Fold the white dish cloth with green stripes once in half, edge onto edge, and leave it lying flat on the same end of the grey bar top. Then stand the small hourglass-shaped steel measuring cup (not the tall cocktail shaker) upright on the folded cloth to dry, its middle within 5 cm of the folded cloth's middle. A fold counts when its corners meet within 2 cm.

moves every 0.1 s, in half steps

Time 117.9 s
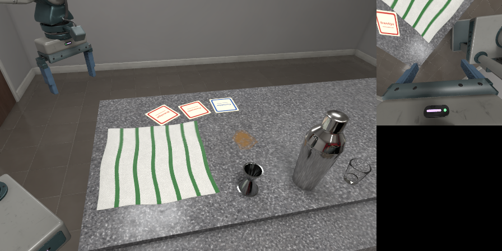C539 R423586398499600499445499417110e380520321

hold
R503498497500496500500
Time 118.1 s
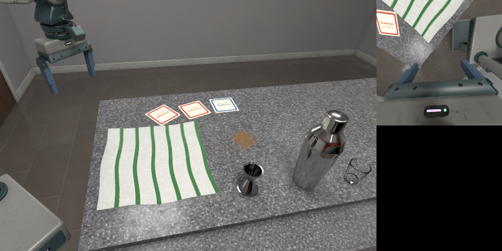C539 R423586398499600499445499417110e380520321

R508496492500490500500
R518492483500480500500
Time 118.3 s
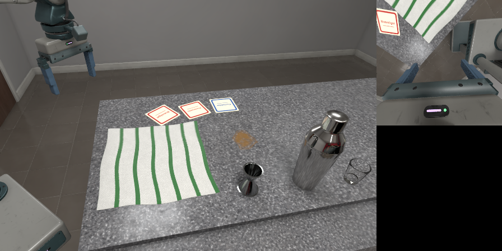C539 R424586397499600499448499415110e380520321

R528488473500470500500
R536484465500458500500
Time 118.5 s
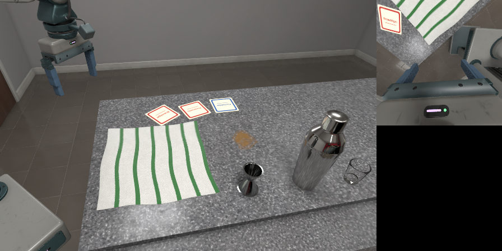C539 R428584393499600499461499408110e380520320

R544480458500448500500
R549478455500444500500
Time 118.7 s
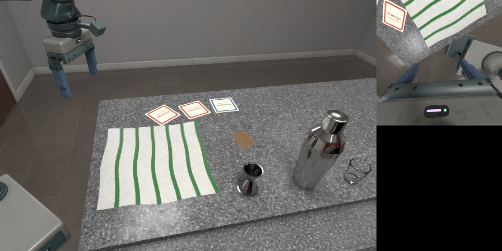C539 R433582389499600499481499402110e380520318

R549478453500444500500
R547478453498444498500
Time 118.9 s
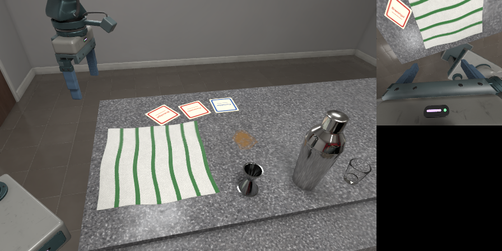C539 R438579384499600500502500400110e381519317

R549478455498444498500
R549478455500442500500
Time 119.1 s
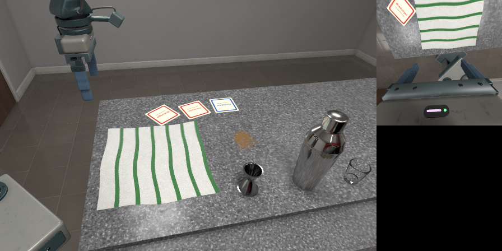C539 R443577379500600499523499403110e381519316

R549480453500442500500
R549480453500444500500
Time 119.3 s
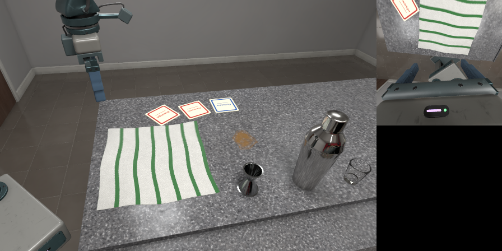C539 R449575374500600500543500410110e382519315

R549478455498444500500
R549478455498442498500
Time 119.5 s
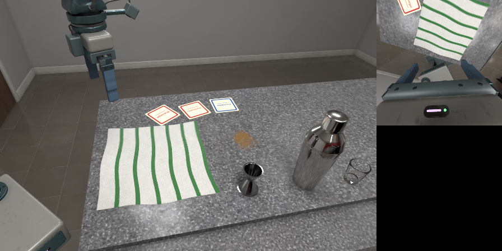C539 R453573370500600500557500418110e384520315

R549480453500442500500
R547478453500444500500
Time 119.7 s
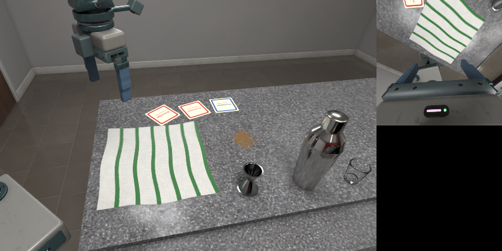C539 R460570364500600500577500436110e386520315

R549478455498444500500
R549478455498442498500
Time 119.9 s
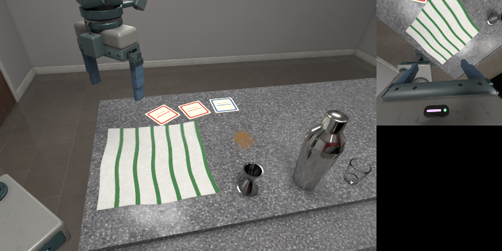C539 R465567359500600499589500454110e389521315

R549480455500442500500
R549478453500444500500
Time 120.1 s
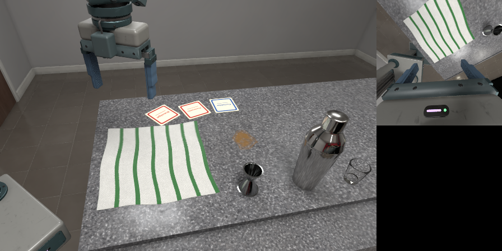C539 R470565354500600500597500474110e392521314

R549480455500444500500
R544480458498448498500
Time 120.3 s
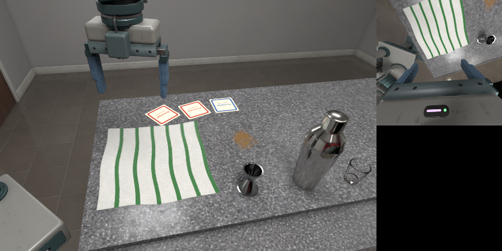C539 R476563349500600500600500495110e396522314

R539482463498454498500
R528488473500464500500
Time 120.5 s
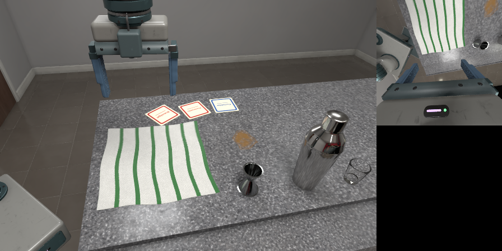C539 R479561346500600500600500507110e399523314

R518492482500478500500
R508496490500488500500
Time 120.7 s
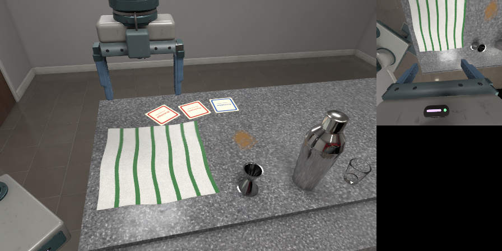C539 R481560344500600500599500517110e401524313

R503498497
hold
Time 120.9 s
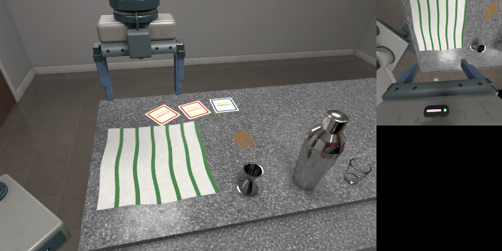C539 R482560344500600500598500519110e402524313

hold
R500500502500500500497
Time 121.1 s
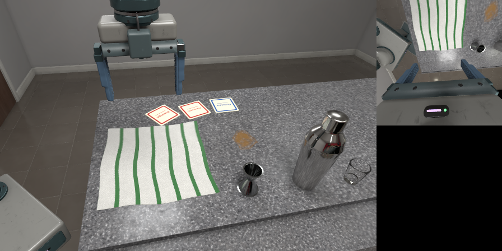C539 R482560344500600500598500519110e402524313

R501506504
R506518510500502500492
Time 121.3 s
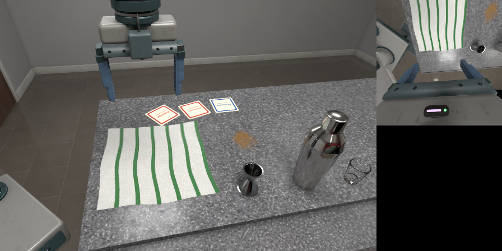C539 R482561344500600500598500519107e402524313

R514536519
R522550529500500500488
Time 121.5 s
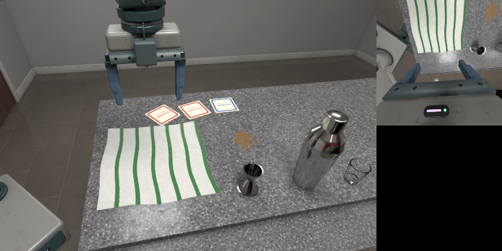C539 R484566347500600500598500518087e403525314

R529566537
R532576542500500500488
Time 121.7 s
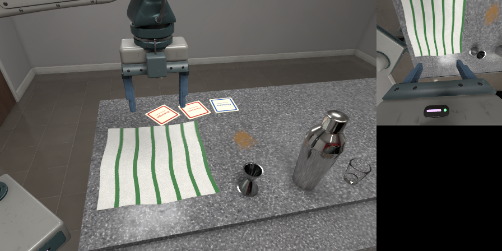C539 R487574351500600500598500518075e406526315

R533582546
R535582547500500498488e534522530
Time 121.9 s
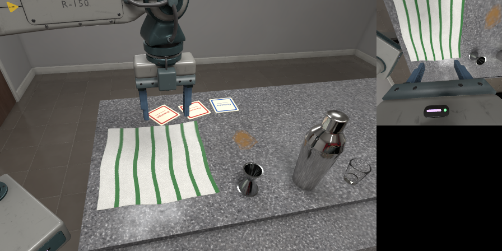C539 R491583356500600500598500518063e410529318

R535582547
R533580546500502500488
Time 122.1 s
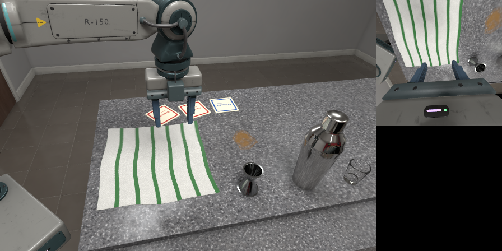C539 R494592362500600500598500518051e414531321

R535580545500502500500
R535582545500500498489
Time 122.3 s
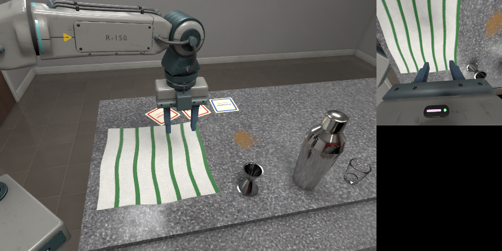C539 R498601366500600500598500518040e419535324

R533582546
R533580546500500500490
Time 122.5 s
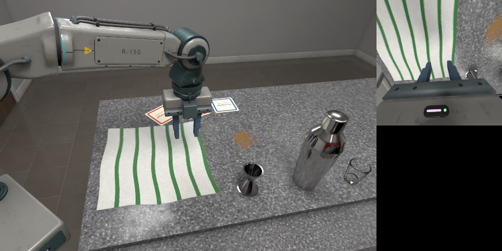C539 R502610371500600500598500518030e423539328

R530576539
R524572532
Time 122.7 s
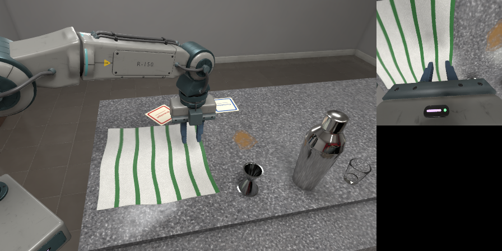C539 R505618376500600499598501518030e428545331

R514562519
R506552510
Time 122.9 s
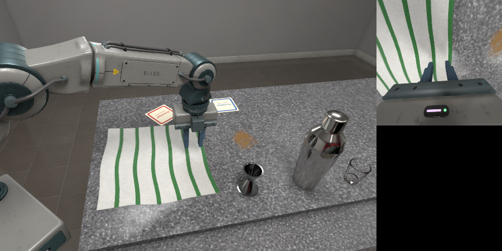C539 R506625377500600499598500518030e431548333

R502540502
R500530500
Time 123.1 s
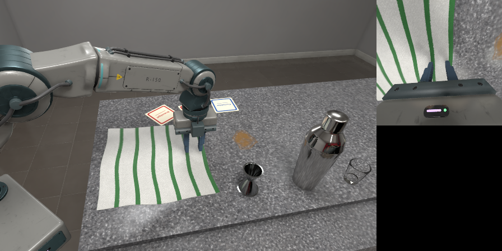C539 R506629378500600500598500518030e432549333

R500522500
R500518500
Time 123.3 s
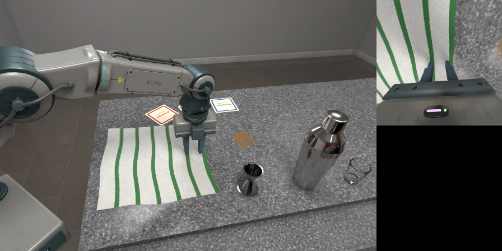C539 R506631378500600500598500518030e433550334

hold
hold
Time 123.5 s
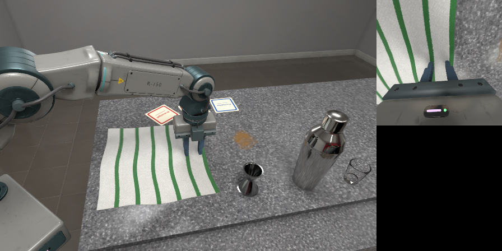C539 R506632378500600500598500518030e433550334

hold
R500506500
R500510500
hold
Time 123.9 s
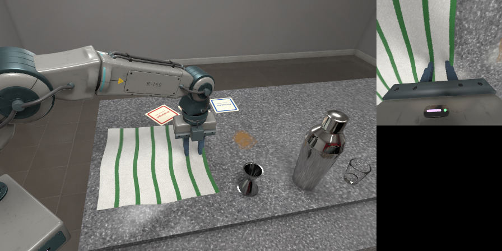C539 R506632378500600500598500518030e433550334

hold
R496508499500500500490
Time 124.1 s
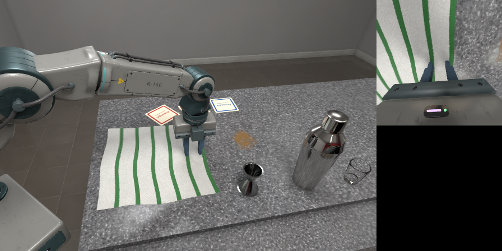C539 R506632378500600500598500518030e433550334

R490504498500500500490
R486504497500500500490
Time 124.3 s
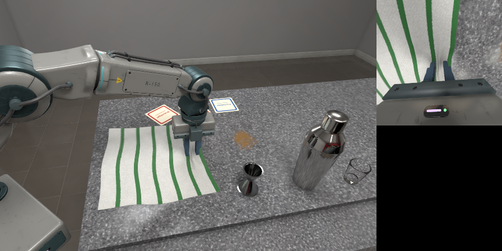C539 R505632377500600500598500518020e432549333

R488504497500500500490
R486504497500500500490
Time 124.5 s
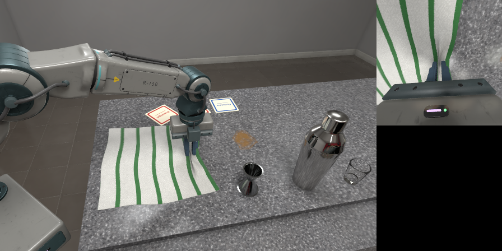C539 R504632377500600500598500517009e431548333

R488504497500500500495
R492504498500500500495
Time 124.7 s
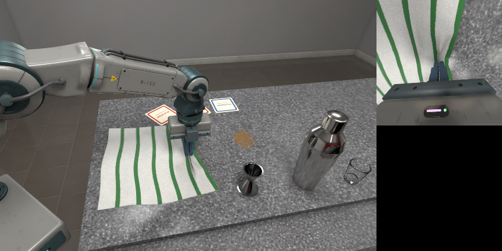C539 R503632377500600500598500517002e430547333

hold
hold
R492496498
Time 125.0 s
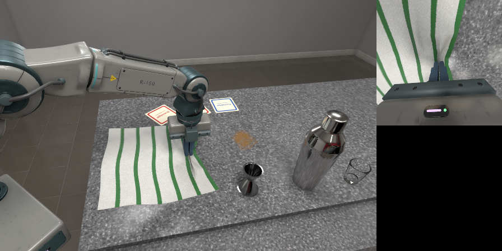C539 R502632377500600500598500517002e430547332

R482486496
R471468494
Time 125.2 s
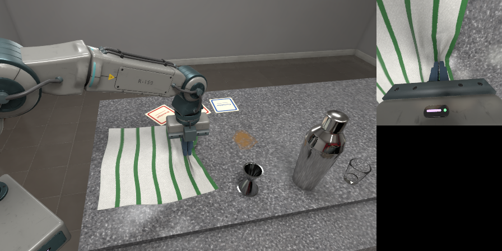C539 R501631377500600500598500517002e429545332

R457452493
R445438490
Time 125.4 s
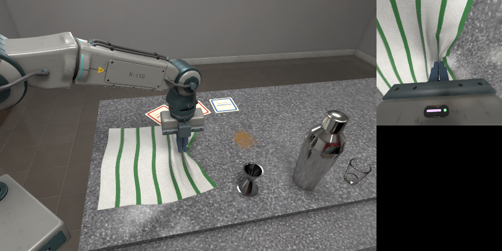C539 R496626376500600500598500518002e424541330

R435430488
R425432486
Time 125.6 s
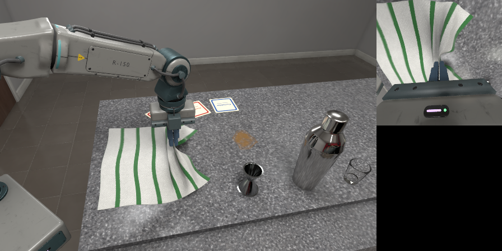C539 R490618375501600500598499517002e418536328

R419446486
R415480487
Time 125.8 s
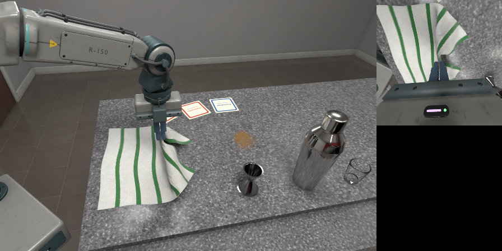C539 R481612373501600500598499517002e410530324

R415514486
R425536486
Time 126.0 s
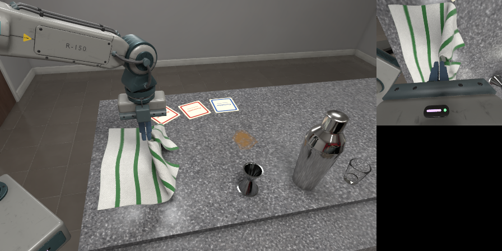C539 R472613372501600500598499517002e403526322

R439542489
R453544492
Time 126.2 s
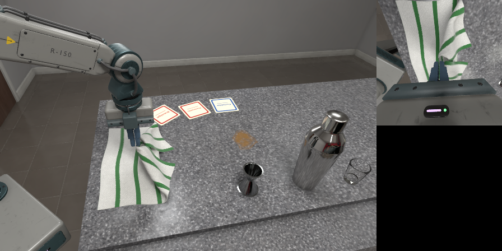C539 R465617370501600500598499517002e399525320

R460542493
R464540494
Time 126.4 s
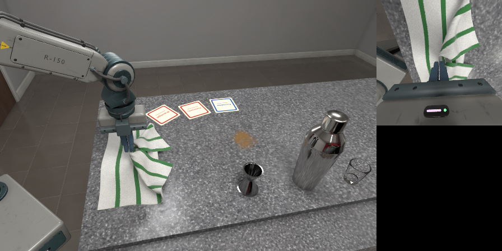C539 R461621370500600500598500518002e398524320

R466538495e489496506
R475532494
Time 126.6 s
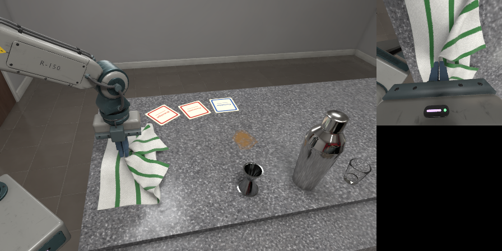C539 R456626369500600500598500517002e396524320

R482520496
R492510498
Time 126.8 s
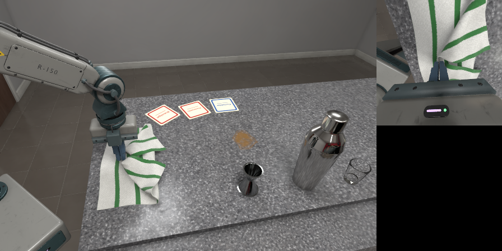C539 R455629369500600500598500517002e396523321

hold
hold
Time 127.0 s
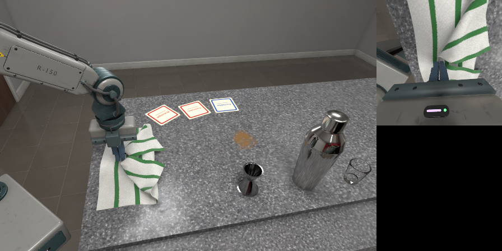C539 R454629369500600500598500518002e396523321

hold
R498494498500500500514
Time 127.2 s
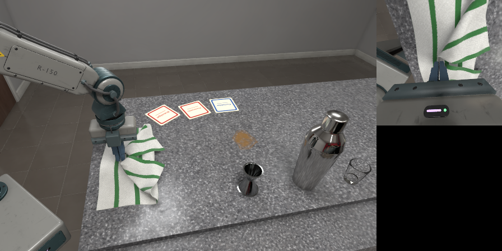C539 R454629369500600500598500518002e396523321

R498488498500500500523
R500482500
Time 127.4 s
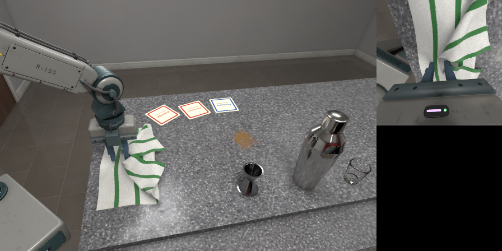C539 R454628368500600500598500518025e395523320

R500476500
R500474500
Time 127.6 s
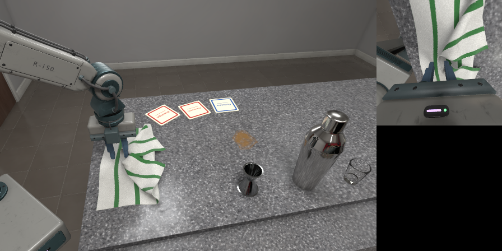C539 R454626369500600500598500517025e394523320

R502474498
R515466499500496500500
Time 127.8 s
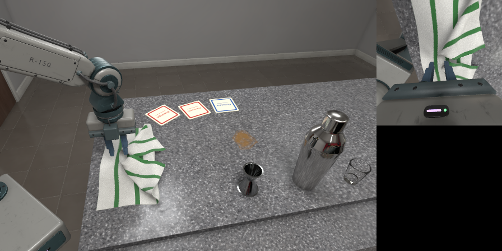C539 R454623368500600500598500517025e393522319

R529460498500490500500
R554474495500478500500
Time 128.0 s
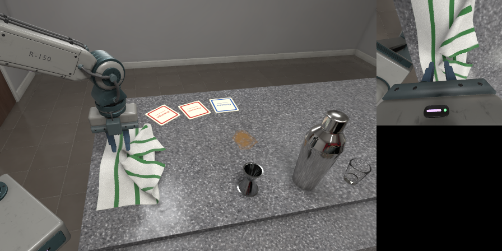C539 R457618368500600500598500521025e394522319

R575492494500470500500
R587502495500466500500
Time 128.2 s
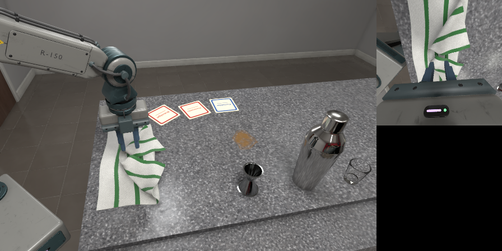C539 R463617368500600500596500529025e399524320

R587502495500466500500
R577502496500468500500
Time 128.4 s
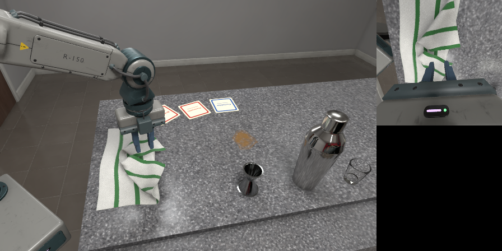C539 R475617367500600500590500544025e406527321

R564504496500474500500
R546502498500482498500
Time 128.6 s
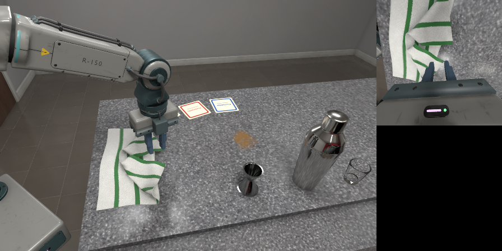C539 R482618367499600500585501553025e412530322

R527500498500490498500
R511498498
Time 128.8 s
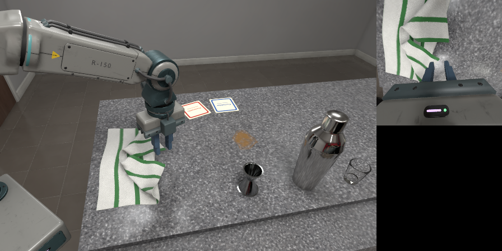C539 R485618367500600500582500557025e414531322

hold
R500500500
hold
R500502500
